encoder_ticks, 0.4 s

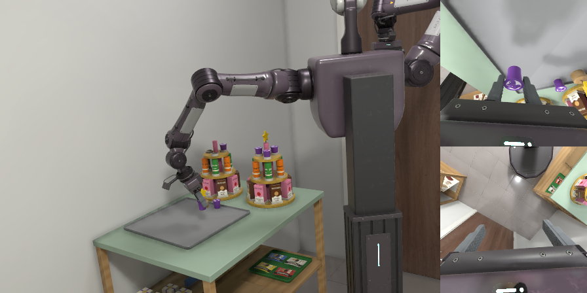R joints -5 144 36 116 -78 58 144, 375 -237 522, 0 0 -100, 0 100 0, 110. L joints 62 114 -113 88 -43 36 -5, 141 578 110, 13 -38 -92, 94 33 0, 34. Torso joints 837. Base. Camera -1534 467 730, 97 1 -23, -1 -99 -10
1989,3689,2460,3367,1160,2705,3685,110,2756,3348,760,3050,1558,2458,1997,34,837,0,0,2048

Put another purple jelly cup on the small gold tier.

1987,3685,2460,3372,1163,2700,3690,110,2827,3328,874,3091,1445,2401,2137,31,839,0,0,2048
